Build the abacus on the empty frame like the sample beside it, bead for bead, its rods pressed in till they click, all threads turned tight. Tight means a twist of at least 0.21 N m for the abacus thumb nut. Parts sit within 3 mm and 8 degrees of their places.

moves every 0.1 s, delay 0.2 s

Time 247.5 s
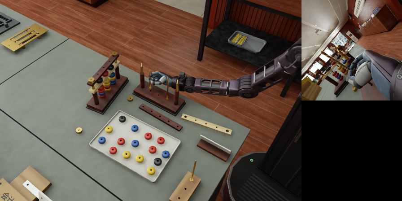C549 R497740490408500461461503592000t515531590i516545592m506537558r492535551l482534546e609728467

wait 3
R501500498
hold
R501501499
R500502500
R500502500
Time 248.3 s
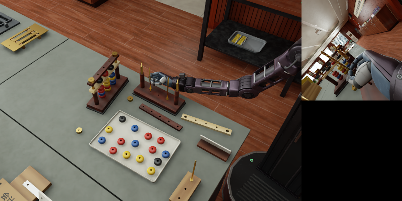C549 R498740489408500461461503592000t515531590i516545592m506537558r492535551l482534546e609728466

R501503500
R501504500
R501504501
R501503502
R502504503
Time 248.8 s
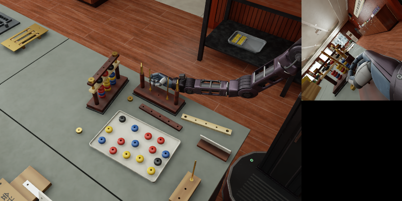C549 R498742490408499461461503592000t515531590i516545592m506537558r492535551l482534546e609728467

R502504502
hold
hold
hold
Rt500501500i500498499
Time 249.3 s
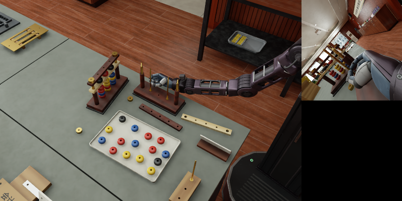C549 R498744491408500461461503592000t515531590i516545592m506537558r492535551l482534546e608728468

Rt500501500i500499500
Rt500498500i500502500
Rt500496500i500505500
Rt500493500i499509500m500500501r500500501l500500501
Rt500496500m500500503r500500502l500499502
Rm500500504
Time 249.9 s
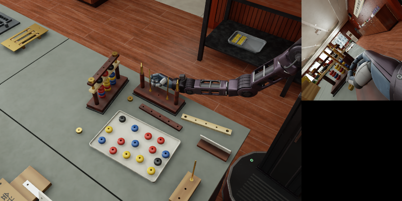C549 R498744491408500461461503592000t515529591i516547592m506537558r492535551l482534546e608728468

Rr500500502l500499502
R503498501
R508496503m500500501r500500502l500500501
R513494504l501500501
R514493505
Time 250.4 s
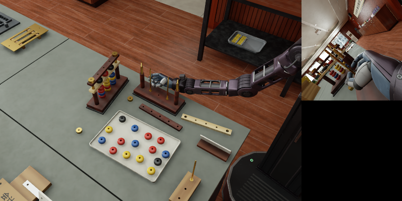C549 R498744491408500461461503592008t514525591i515554592m505537562r492534554l482533549e609728468

R511487504500499501500r500499501
R506476500500497500500
R503462496500493500500
R503452491500488501500
R505449484500483501500t500499500i499501500
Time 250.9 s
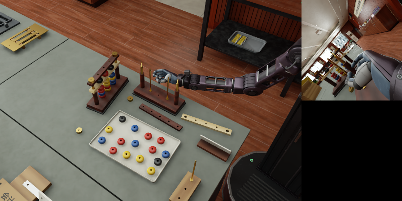C549 R504738493409500459459503591008t514525591i515554592m505537562r492534556l483533550e616729472

R506450476501481501500
R508456468501480500500
R510462462500480500500
R512468456500479500500
R512475453500480501500
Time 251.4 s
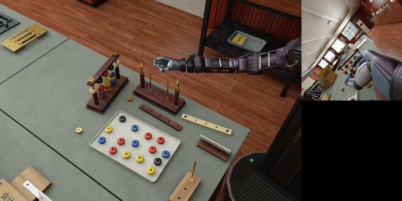C549 R506713483424499435435502576009t514524591i514555592m506537562r492533556l483533550e622717494

R513481450500480501500
R513486448500480501500
R514491447501480500500
R514495447501480500500
R514498446500480501500
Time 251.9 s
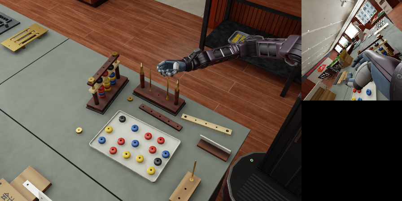C549 R514701458452499412412502548009t514524591i514555592m506537562r492533556l483533550e618702506

R513501446500480501500
R513504446501480500500
R513508446501480500500e466486488
R513510446500480501500e465491482
R513512447500480501500
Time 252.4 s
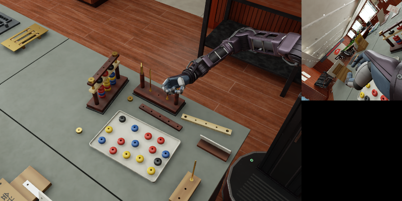C549 R522701426490499401401501510009t514524591i514555592m506537562r492533556l483533550e601691505

R513515448501480500500
R512517449501480501500e466498469
R511520450501481501500e471509463
R511523450501481501500e475516458
R511528452501480501500e479519453
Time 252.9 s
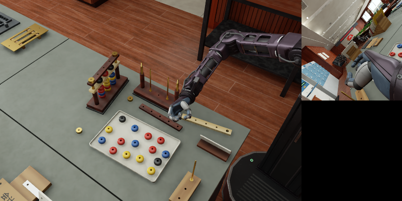C549 R529708402522498403403501478009t514524591i514555592m506537562r492533556l483533550e587689494

R511533455501481501500
R510534463501485500500
R507531475501491500500
R504522487
hold
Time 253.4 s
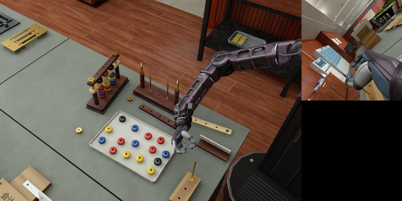C549 R536725378554499416416500446009t514524591i514555592m506537562r492533556l483533550e577701466

R502502499
hold
R501499500
hold
hold
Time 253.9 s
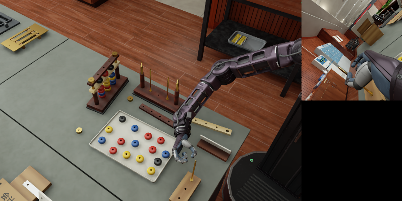C549 R536730376555500416416500445009t514524591i514555592m506537562r492533556l483533550e577703464

R501499501
hold
hold
hold
R505499493
R509499487
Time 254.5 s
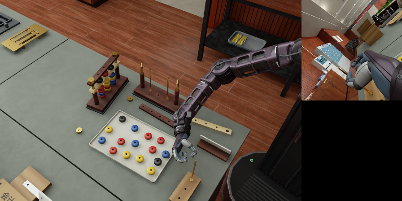C549 R536729376555500416416500445009t514524591i514555592m506537562r492533556l483533550e577703465

R511500484
R511500486
R507499491
hold
hold
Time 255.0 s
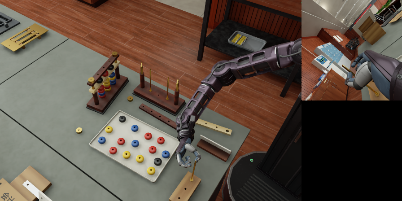C549 R540729371555500416416500445009t514524591i514555592m506537562r492533556l483533550e577704463

Rt500505500i501494500
hold
Ri501494500
Ri501494500
Ri500494500
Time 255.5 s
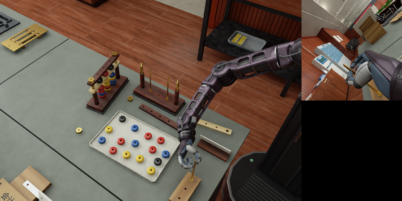C549 R540729370555500416416500445003t514528591i515550592m506537562r492533556l483533550e577704463

Rt500502500i500494499
Rt500503500
Rt500501499
Rt501502498i501498498m500500498r500500498l500500499
Rt501503498i501496498m500500497l500500498
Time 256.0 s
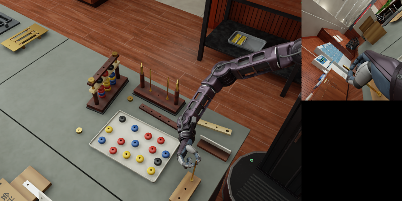C549 R540729370555500416416500445000t514530591i516544592m506537562r492533556l483533550e577704463

Rr500500497
Rt500503499m500500497l500500498
Rr500500498
Rr500501498l500501499
hold
R502500499
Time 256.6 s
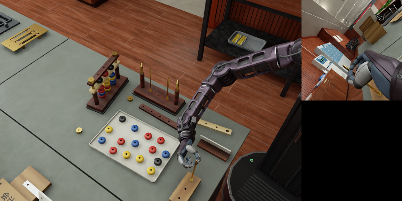C549 R540729370555500416416500445000t515530591i516543592m506537558r492534552l482533547e577704463

hold
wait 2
R501495500
R501488500
R501479500
R501473501
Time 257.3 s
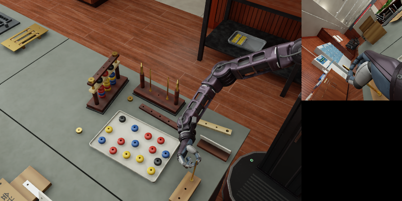C549 R540728370555500416416500445000t515530591i516543592m506537558r492534551l482534547e577703464

R498471510500501501500
R495471521500504500500
R491473536500510500500
R490477547500515500500
R489480552500517500500
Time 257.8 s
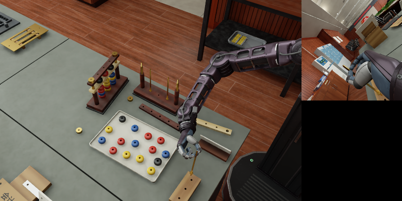C549 R539716374553500415415500447000t515530591i516543592m506537558r492534551l482534547e576696472

R489483552500517500500e524486542
R488485553499518501500e527490538
R487488553499518501500e530494534
R487490553499518500500e532500529
R486492555499518500500e535505525
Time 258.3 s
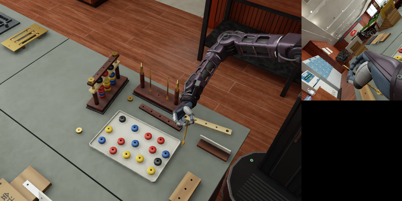C549 R532706400525501403403500475000t515530591i516543592m506537558r492534551l482534547e586687495

R486493556500519500500
R486495555500519500500
R486498555499519500500
R486500555499519500500
R486502555499518500500
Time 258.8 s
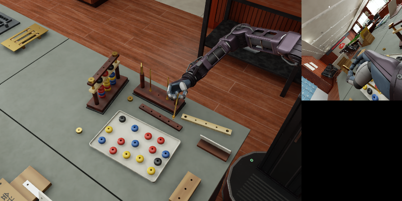C549 R524702428493501400400500507000t515530591i516543592m506537558r492534551l482534547e603688507

R486504555500518500500
R486507553500518500500
R486511552500519500500
R487516550500519501500
R488521546500518501500
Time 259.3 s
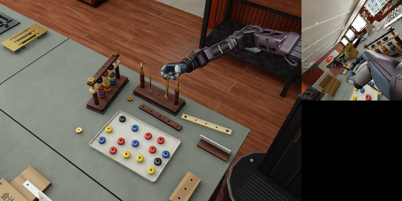C549 R515704461459501409409500541000t514530591i516543592m506537558r492534551l482534547e618695510

R490528539500517500500
R492533530500515500500
R495533517500510500500
R497527508
R499516502t501504498i500497498l500500499
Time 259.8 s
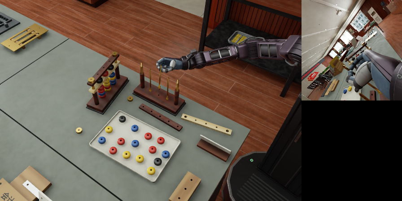C549 R509716481435500424424499565000t514530591i516543592m506537558r492534551l482534547e621706503

R500505500500501500500
R501500499
hold
hold
hold
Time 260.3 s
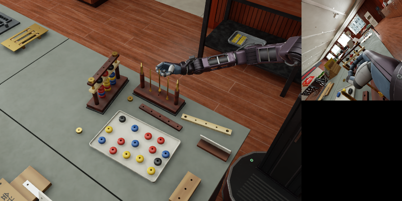C549 R508723484432500427427500568000t515530590i516543592m506537558r492534551l482534546e620710500

R500499498
R499499498
hold
hold
hold
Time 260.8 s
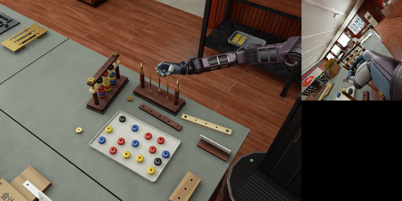C549 R508723484432500427427500568000t515530590i516543592m506537558r492534551l482534546e620710500

R500500496
R499501494
R499502494
R500502496
R500501497
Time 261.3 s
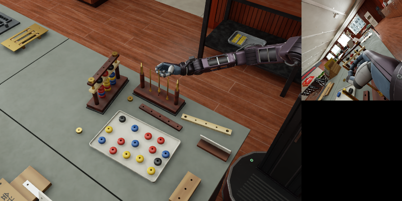C549 R508724482432500427427500568000t515530590i516543592m506537558r492534551l482534546e619711499

hold
R500500499
hold
hold
hold
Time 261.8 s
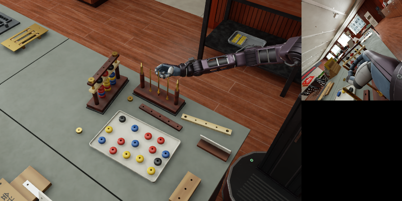C549 R507724482432500427427500568000t515530590i516543592m506537558r492534551l482534546e619711499

R501500499
hold
R501501499
R501502499
R501503499
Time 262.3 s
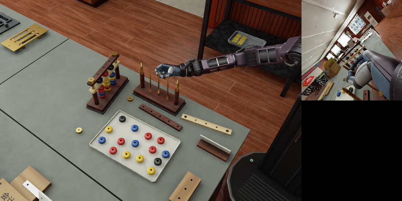C549 R508725482432500427427500568000t515530590i516543592m506537558r492534551l482534546e619711499

R501503500
R501504500
R501504501
R501504502
R502504503
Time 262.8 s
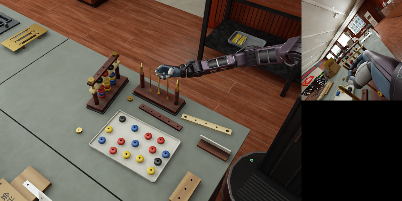C549 R508727482432500427427500568000t515530590i516543592m506537558r492534551l482534546e619712498

R502504502
hold
hold
hold
Rt500502499i500498499
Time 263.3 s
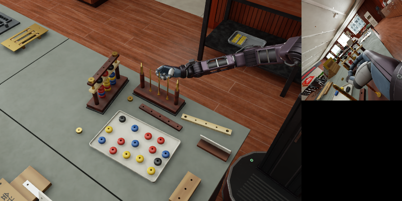C549 R508729484432500427427500568000t515530590i516543592m506537558r492534551l482534546e619711498

Rt500501500i500499500
Rt500498500i500502500
Rt500496500i499504500
Rt500492499i499511499m500500501r500500501l500500501
Rt500496500m500500502r500500502l500499502
Rt500499500i499506499r500500503l500499503
